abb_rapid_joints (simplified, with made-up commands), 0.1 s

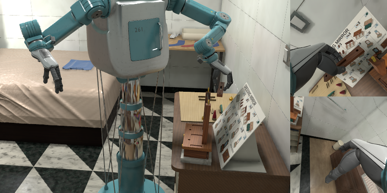R joints -43 33 72 123 76 -84 -21, 189 -540 395, -1 1 -100, 100 -1 -1, 96, tips 15 -12 123, 21 106 124, 4 106 125. L joints 63 44 -93 114 26 -90 110, 428 219 274, 0 0 -100, -84 -54 0, 22, tips 15 -27 124, 24 -64 125, 7 -64 125. Torso joints 552. Base. Camera 1310 -1065 832, -69 62 -38, 66 75 1
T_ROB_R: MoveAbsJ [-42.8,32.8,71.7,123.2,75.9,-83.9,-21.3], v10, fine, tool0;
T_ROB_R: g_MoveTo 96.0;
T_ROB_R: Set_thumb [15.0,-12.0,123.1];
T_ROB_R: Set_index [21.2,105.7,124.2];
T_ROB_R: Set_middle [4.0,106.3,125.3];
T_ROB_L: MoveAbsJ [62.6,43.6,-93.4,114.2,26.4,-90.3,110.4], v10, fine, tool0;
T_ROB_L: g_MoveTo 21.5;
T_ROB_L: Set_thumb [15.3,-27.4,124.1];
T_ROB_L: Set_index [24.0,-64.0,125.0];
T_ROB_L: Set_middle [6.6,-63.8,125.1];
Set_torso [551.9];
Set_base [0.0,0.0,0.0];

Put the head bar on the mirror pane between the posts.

T_ROB_R: MoveAbsJ [-42.8,32.7,71.7,123.2,75.9,-83.9,-21.3], v10, fine, tool0;
T_ROB_R: Set_index [21.2,105.6,124.3];
T_ROB_L: MoveAbsJ [65.4,35.6,-89.9,110.1,30.7,-96.3,109.5], v400, fine, tool0;
T_ROB_L: g_MoveTo 6.9;
T_ROB_L: Set_thumb [16.1,-38.5,121.4];
T_ROB_L: Set_index [23.3,-59.6,123.9];
T_ROB_L: Set_middle [6.3,-58.4,123.2];
Set_base [0.1,-0.1,0.0];
